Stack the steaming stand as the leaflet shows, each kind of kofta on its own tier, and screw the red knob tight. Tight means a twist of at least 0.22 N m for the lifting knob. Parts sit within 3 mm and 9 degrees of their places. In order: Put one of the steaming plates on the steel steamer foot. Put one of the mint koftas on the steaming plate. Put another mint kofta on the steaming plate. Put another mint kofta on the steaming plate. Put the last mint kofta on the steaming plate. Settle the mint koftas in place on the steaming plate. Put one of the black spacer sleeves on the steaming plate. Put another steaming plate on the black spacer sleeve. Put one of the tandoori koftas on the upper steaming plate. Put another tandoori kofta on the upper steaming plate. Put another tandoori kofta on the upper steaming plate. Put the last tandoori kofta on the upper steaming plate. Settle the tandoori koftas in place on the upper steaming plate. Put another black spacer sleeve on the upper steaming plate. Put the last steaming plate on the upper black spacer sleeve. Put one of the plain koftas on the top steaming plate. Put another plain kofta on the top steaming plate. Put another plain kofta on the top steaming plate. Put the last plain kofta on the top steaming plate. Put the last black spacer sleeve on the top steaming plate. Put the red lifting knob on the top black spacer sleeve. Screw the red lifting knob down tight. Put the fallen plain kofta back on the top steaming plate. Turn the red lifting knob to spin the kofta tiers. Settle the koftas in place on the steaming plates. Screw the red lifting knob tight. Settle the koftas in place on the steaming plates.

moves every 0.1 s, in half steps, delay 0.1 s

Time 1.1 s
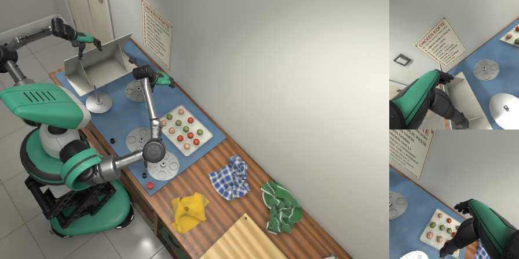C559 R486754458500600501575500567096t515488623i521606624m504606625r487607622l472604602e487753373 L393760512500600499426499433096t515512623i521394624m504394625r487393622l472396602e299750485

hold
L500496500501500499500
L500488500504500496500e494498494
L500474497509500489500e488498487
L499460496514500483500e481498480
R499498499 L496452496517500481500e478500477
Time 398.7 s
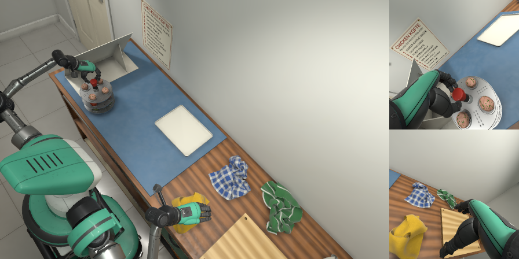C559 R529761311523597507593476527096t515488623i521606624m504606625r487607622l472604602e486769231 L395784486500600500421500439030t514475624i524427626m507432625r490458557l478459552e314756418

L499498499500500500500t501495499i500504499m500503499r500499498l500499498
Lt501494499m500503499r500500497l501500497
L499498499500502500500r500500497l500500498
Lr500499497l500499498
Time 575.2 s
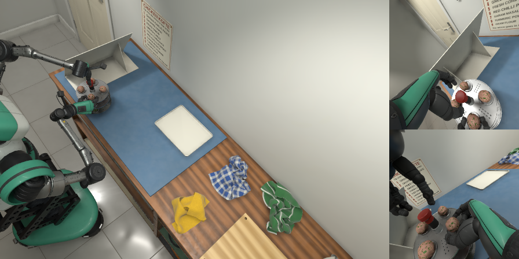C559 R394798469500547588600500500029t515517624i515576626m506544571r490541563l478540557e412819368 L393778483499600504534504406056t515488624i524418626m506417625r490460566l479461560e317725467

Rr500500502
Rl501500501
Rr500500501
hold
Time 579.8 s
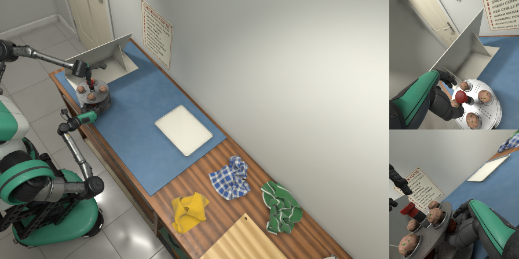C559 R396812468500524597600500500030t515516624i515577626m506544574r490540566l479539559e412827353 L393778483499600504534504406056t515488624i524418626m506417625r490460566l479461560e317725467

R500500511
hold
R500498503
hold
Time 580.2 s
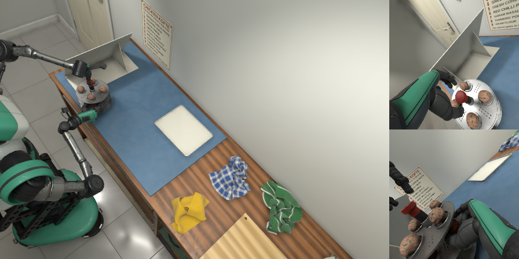C559 R396811470500524597600500500030t515516624i515577626m506544574r490540566l479539559e411827354 L393778483499600504534504406056t515488624i524418626m506417625r490460566l479461560e317725467

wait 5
Rt500503500i500497500
Rt500505500i500495500
Rt500505500i500495500
Rt500505500i500494500
Rt500504500i500494500
Rt500499500i500494500
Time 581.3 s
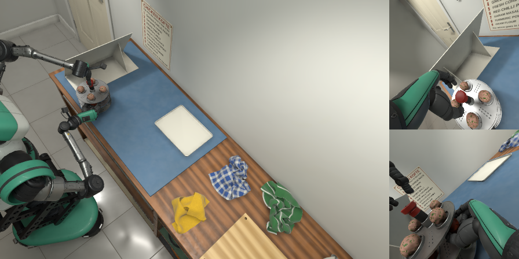C559 R396811470500524597600500500023t515520625i515572626m506544574r490540566l479539559e411827354 L393778483499600504534504406056t515488624i524418626m506417625r490460566l479461560e317725467

Ri500494500
Rt500505499i500496499
Rm500499498r500500498l500500498
Rt500508499i500497499m500500497r500500497
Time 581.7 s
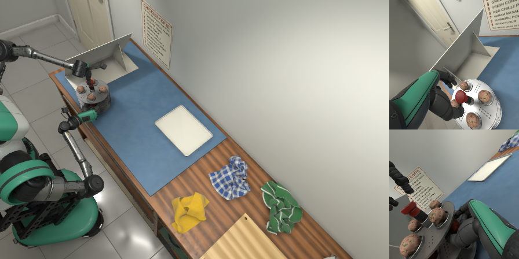C559 R396811470500524597600500500021t515519625i515567626m506544574r490540566l479539559e411827354 L393778483499600504534504406056t515488624i524418626m506417625r490460566l479461560e317725467

Rl500500498
Rt500505499m500500497r500501498l500501498
hold
hold
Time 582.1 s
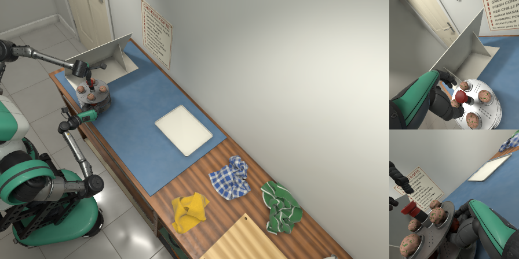C559 R396811470500524597600500500020t515522624i515568626m507544571r490540563l478539557e411827354 L393778483499600504534504406056t515488624i524418626m506417625r490460566l479461560e317725467

hold
R499498499
hold
R499496499
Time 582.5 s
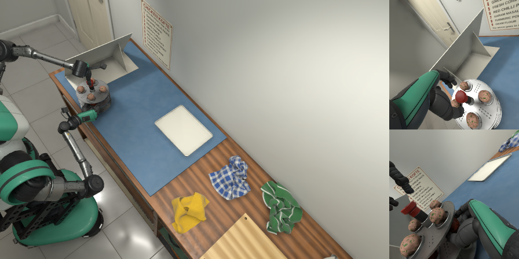C559 R396811470500524597600500500019t515522624i515568626m507544569r490541562l478540556e411827354 L393778483499600504534504406056t515488624i524418626m506417625r490460566l479461560e317725467

R497496500
R496496498
R493498498
R494500497
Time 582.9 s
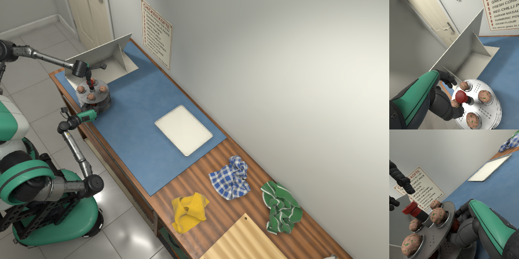C559 R395811469500524597600500500019t515522624i515568626m507544569r490541562l478540556e411827355 L393778483499600504534504406056t515488624i524418626m506417625r490460566l479461560e317725467

R496502498
hold
hold
R499500499
R499502499
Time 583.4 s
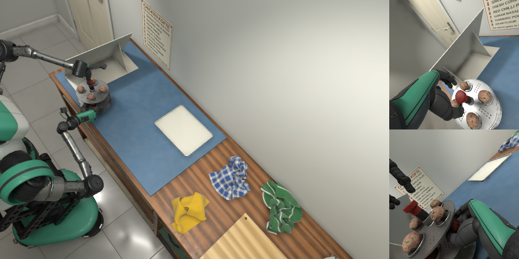C559 R394811469500524597600500500019t515522624i515568626m507544569r490541562l478540556e410828355 L393778483499600504534504406056t515488624i524418626m506417625r490460566l479461560e317725467

hold
hold
Rt500503500i501496499
Rt500501500i500499500
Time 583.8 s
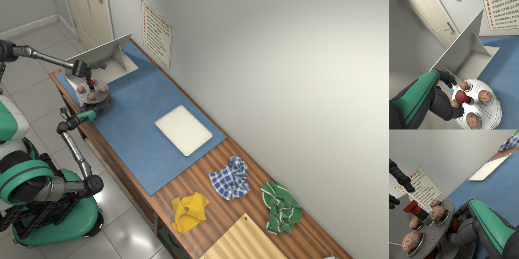C559 R394812469500524597600500500019t515522624i515568626m507544569r490541562l478540556e410828354 L393778483499600504534504406056t515488624i524418626m506417625r490460566l479461560e317725467

Rt500499500i500501500
Rt500499500i500502500
Rt500498500i500502500
Rt500497500i500503500
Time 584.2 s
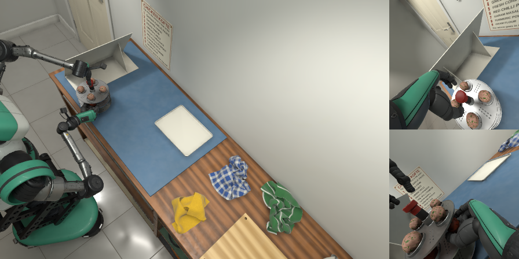C559 R394812469500524597600500500022t515520624i515570626m507544569r490541562l478540556e410828354 L393778483499600504534504406056t515488624i524418626m506417625r490460566l479461560e317725467

Rt500494500i500507500m500500501r500500501l500500501
Rt500496500i500507500m500500502r500500502
Rt500499500m500500504l501499502
Ri500501500r500500502l501499502
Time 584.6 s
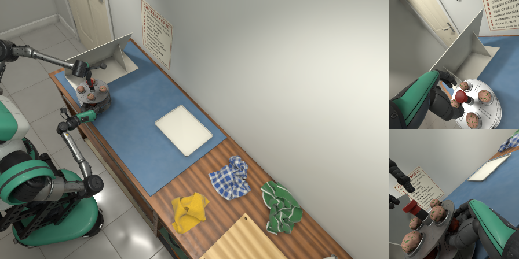C559 R394812469500524597600500500030t515516624i515577626m507544571r490541563l478540557e410828354 L393778483499600504534504406056t515488624i524418626m506417625r490460566l479461560e317725467

Rm500500503l501499502
Rr500500501
Rr500499501l500500501
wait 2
R500500483
R499500465
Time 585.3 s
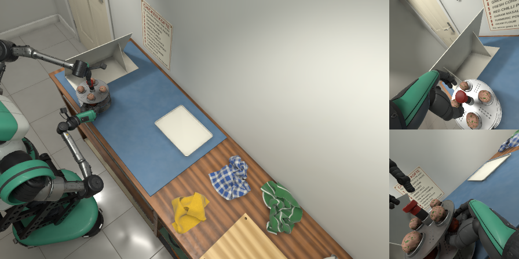C559 R394812469500524597600500500029t515517624i515577626m507544574r490540566l479539559e410828354 L393778483499600504534504406056t515488624i524418626m506417625r490460566l479461560e317725467

R500502450499500501500e514500462
R498504449496500501500
R500514453493500501500
R498524460492500500500
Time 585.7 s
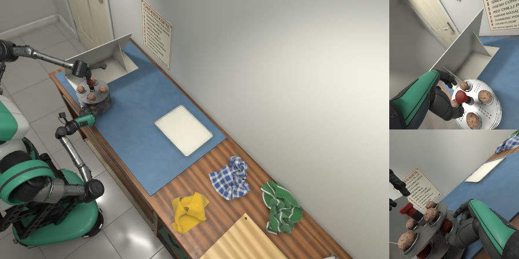C559 R394812461500525597600501500029t515517624i515577626m507544574r490540566l479539559e412828348 L393778483499600504534504406056t515488624i524418626m506417625r490460566l479461560e317725467

R498536472490500498500
R499544484492500500500
R500544494494500500500e499502484
R500540500497500500500e499500490
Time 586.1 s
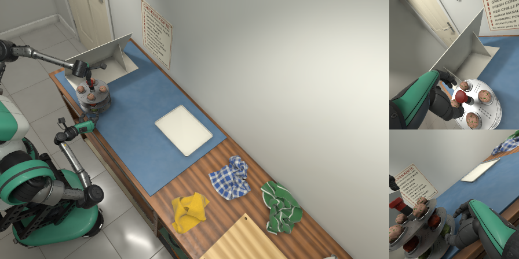C559 R394819454500531595600500500029t515517624i515577626m507544574r490540566l479539559e412829341 L393778483499600504534504406056t515488624i524418626m506417625r490460566l479461560e317725467

R500524500
hold
R500500500
hold
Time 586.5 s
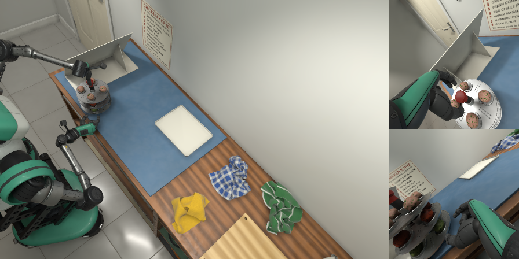C559 R394825454500532595600500500029t515517624i515577626m507544574r490540566l479539559e412829340 L393778483499600504534504406056t515488624i524418626m506417625r490460566l479461560e317724467

hold
R500498514
R499496525
R499496534
R499498537
R499500537499500499500
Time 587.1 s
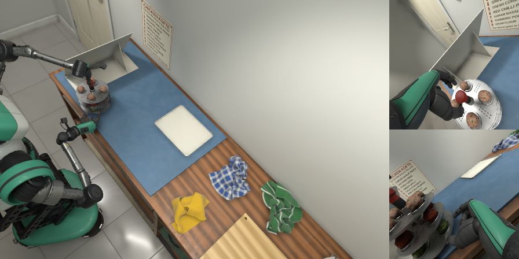C559 R394824459500532595600500500029t515517624i515577626m507544574r490540566l479539559e411830344 L393778483499600504534504406056t515488624i524418626m506417625r490460566l479461560e317724467

R499500534
R499498531e498494530
R499498528
R500500517
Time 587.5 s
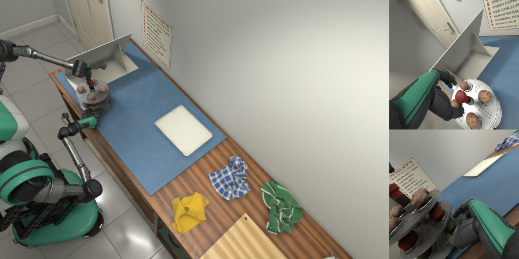C559 R394824466500533595600500500029t515517624i515577626m507544574r490540566l479539559e410830350 L393778483499600504534504406056t515488624i524418626m506417625r490460566l479461560e317724467

R500500506
hold
hold
hold
Rt500503500i500496500
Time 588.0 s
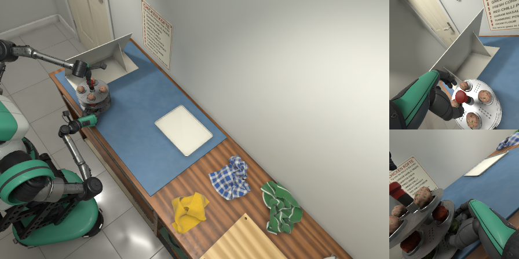C559 R394824468500533595600500500029t515517624i515577626m507544574r490540566l479539559e409829352 L393778483499600504534504406056t515488624i524418626m506417625r490460566l479461560e317724467

Rt500505500i500494500
Ri500494500
Rt500504500i500493500
Rt500504500i500493500
Rt500499500i500497499
